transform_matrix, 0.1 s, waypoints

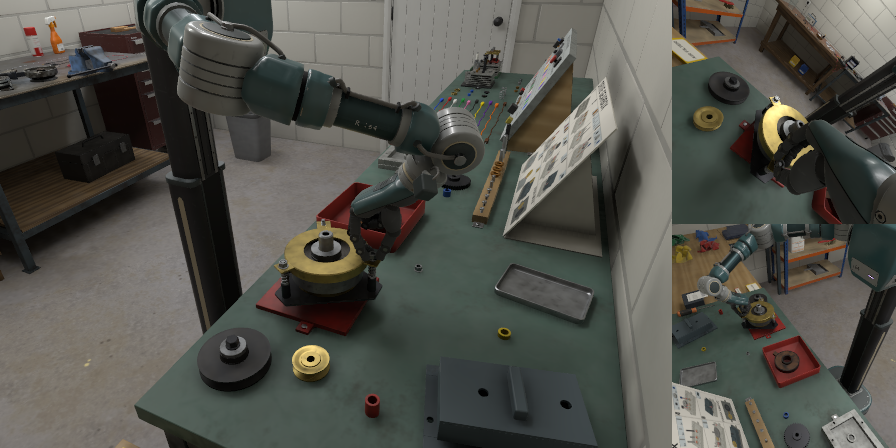R 507 -273 122, 0 0 -100, -100 -8 0, 5, tips 15 37 124, 24 58 125, 6 56 125, -10 40 61, -21 40 55. Base. Camera 713 -848 534, -37 78 -51, 91 42 -2
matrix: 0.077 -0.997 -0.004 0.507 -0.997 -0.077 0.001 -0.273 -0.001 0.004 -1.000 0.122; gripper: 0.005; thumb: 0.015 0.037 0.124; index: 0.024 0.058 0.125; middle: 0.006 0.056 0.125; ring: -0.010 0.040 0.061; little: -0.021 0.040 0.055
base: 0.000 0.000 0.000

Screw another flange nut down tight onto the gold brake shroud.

matrix: -0.376 -0.927 0.004 0.507 -0.927 0.376 0.001 -0.272 -0.003 -0.003 -1.000 0.122; gripper: 0.000; thumb: 0.016 0.046 0.121; index: 0.023 0.053 0.124; middle: 0.005 0.052 0.122; ring: -0.010 0.041 0.058; little: -0.021 0.041 0.053
